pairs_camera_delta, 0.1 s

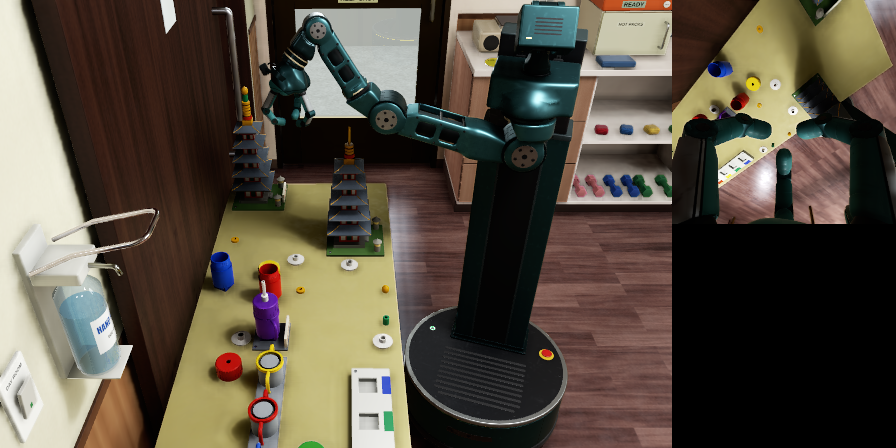R -109 -250 1558, 1 82 57, 95 -18 24, 32, tips 0 -24 136, 21 12 136, -21 12 136. Base. Camera 1808, -1 -82 -57

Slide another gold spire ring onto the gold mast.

position x=-1 y=+0 z=+1 thumb thumb_x=+0 thumb_y=+0 thumb_z=+0 index index_x=+0 index_y=+0 index_z=+0 middle middle_x=+1 middle_y=+0 middle_z=+0 | base forward=+65 left=-3 turn_left=-5.5
